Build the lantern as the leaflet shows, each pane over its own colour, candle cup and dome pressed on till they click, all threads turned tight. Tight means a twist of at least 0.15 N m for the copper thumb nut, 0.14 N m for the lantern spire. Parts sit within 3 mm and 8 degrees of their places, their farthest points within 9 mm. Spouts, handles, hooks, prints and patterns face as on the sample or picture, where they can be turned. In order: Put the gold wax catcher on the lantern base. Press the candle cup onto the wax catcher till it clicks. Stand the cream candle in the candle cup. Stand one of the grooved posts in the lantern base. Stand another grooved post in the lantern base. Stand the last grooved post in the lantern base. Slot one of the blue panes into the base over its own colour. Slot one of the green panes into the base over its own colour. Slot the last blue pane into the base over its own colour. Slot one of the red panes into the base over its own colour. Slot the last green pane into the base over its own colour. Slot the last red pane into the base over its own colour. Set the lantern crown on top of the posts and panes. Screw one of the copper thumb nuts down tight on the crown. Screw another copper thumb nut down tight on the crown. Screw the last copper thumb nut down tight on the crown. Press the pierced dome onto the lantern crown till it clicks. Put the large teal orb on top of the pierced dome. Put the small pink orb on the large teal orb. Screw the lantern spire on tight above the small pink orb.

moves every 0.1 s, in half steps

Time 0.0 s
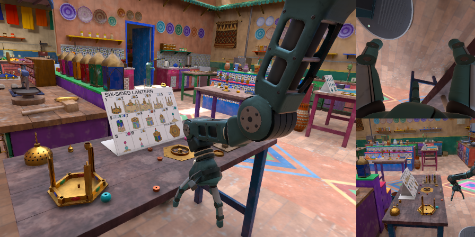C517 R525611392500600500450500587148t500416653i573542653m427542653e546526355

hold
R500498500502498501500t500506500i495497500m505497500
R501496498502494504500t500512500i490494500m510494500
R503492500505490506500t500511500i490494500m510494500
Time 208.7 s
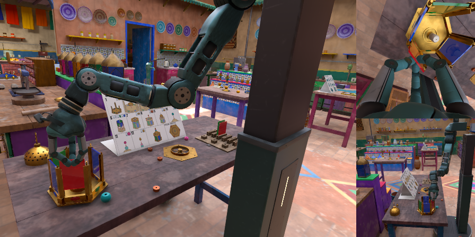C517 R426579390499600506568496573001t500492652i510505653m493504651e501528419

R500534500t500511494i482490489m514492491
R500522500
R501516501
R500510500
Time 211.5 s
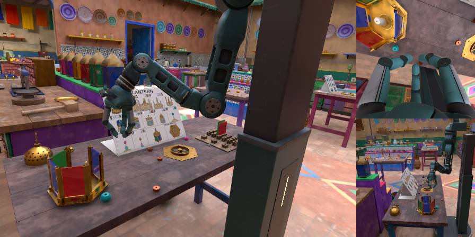C517 R456564424498600504589500545018t500483652i515509652m485509653e532537431

R573490580500522500500
R571490581500522497500
R571492581500522497500
R573494583500522500500
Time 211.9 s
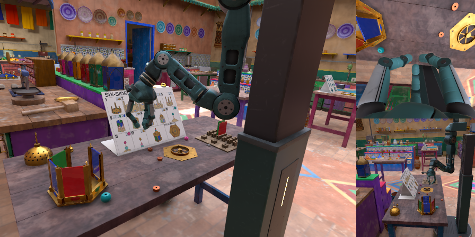C517 R471562441499600503596500530018t500483652i515509652m485509653e544537429

R573496583500524500500
R573496583501524499500
R573496583501522499500
R573498583500522500500
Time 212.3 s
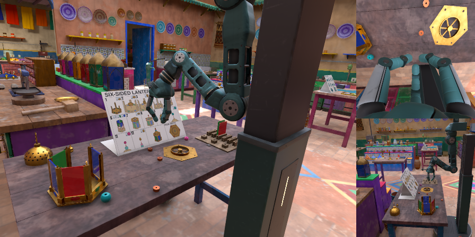C517 R487561459498600503599501513018t500483652i515509652m485509653e549537423

R573500583500522500500
R571500584500522497500
R572502585500522497500
R572502585500522500500
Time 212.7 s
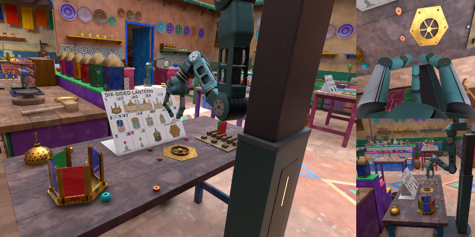C517 R503561476499600502600501496018t500483652i515509652m485509653e543537422

R572502585500522500500
R572504585500524497500
R574506584500524497500
R574506584500522497500
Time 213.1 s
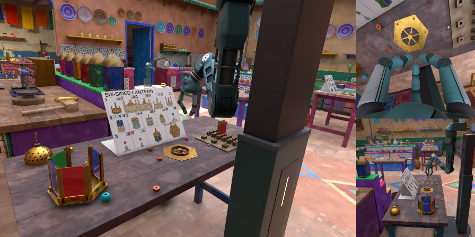C517 R518562493499600502598502479018t500483652i515509652m485509653e539537432

R573506583500522500500
R573508583500522500500
R573508583500522497500
R573510583500522497500
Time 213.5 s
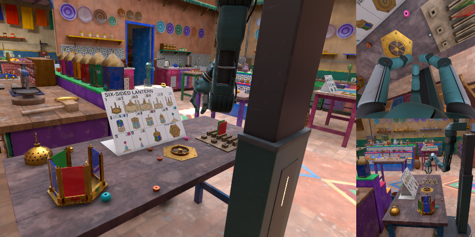C517 R534563511499600501593501464018t500483652i515509652m485509653e542536446

R571510581500524500500
R571512581500524500500
R571512581500522497500
R571514581500522497500
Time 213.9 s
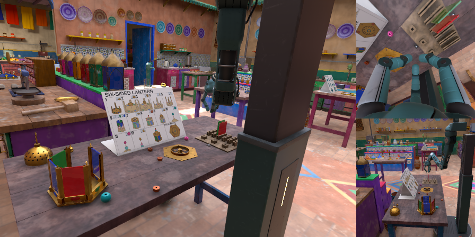C517 R549566528499600500586501449018t500483652i515509652m485509653e548532460

R571514581501522499500
R573514580501522499500
R566520572501522499500
R554528562501522499500
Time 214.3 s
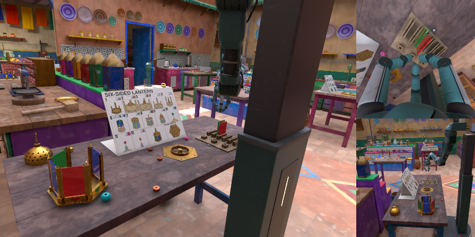C517 R564570545500600499576500435018t500483652i515509652m485509653e555525473

R535534541501516499500
R515534519501508499500
R500526503
hold
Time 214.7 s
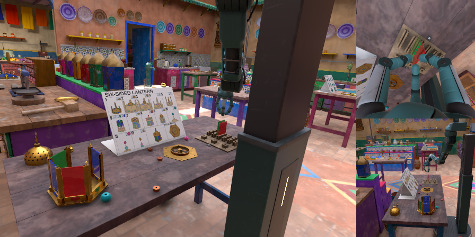C517 R569576551500600500571500430018t500483652i515509652m485509653e558522477

hold
hold
hold
R500510500
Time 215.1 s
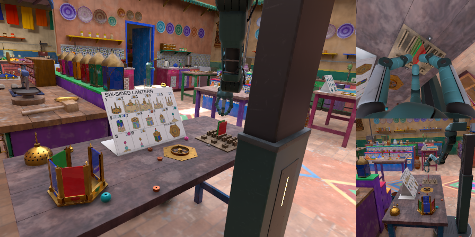C517 R569576550500600500571500430018t500483652i515509652m485509653e557522477

R499520499500502500500
R499528499
R499530499
R500526500
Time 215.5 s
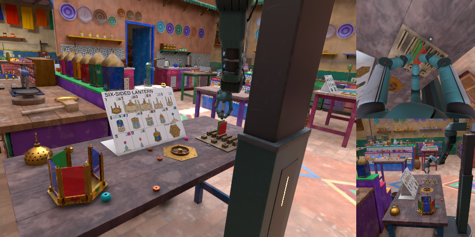C517 R569582550500600500571500429018t500483652i515509652m485509653e557522476

R500522500
R500516503
R496514504
R494512505
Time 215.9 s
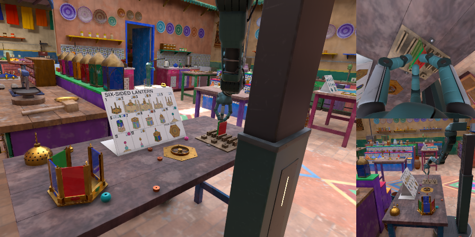C517 R568586551500600500570500429018t500483652i515509652m485509653e557522477

R494514505
R494512505
R496510504
hold
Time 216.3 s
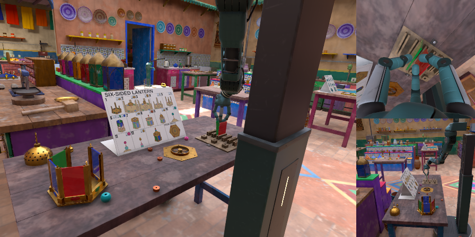C517 R567588552500600500571500429018t500483652i515509652m485509653e557521478

hold
hold
R500500500t500504500i496498500m505497500
hold
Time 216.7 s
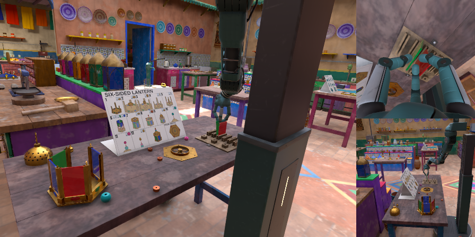C517 R567589552500600500571500429017t500483652i514508652m485508653e557521478

Rt500504500i496498500m505497500
Rt500504500i496497500m505497499
Rt500504500i496498500m505497499
Rt500499500i495497500m503498500
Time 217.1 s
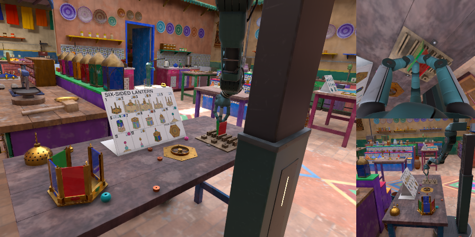C517 R567589552500600500571500429007t500487653i510506653m491505653e557521478

Rt500499500i495497500m500500499
Ri494497499m500500499
Rt500507497i493496495m507496496
Rt500512495i488493492m513492493
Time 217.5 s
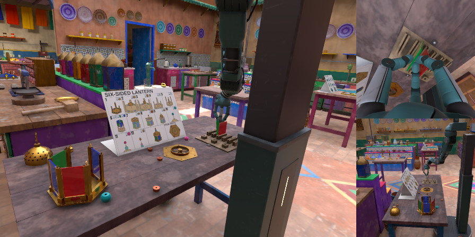C517 R567589552500600500571500429004t500486653i507504653m492505652e557521478

Rt500516492i484491488m517490489
Rt500514493m516491490
Ri485491489
hold
hold
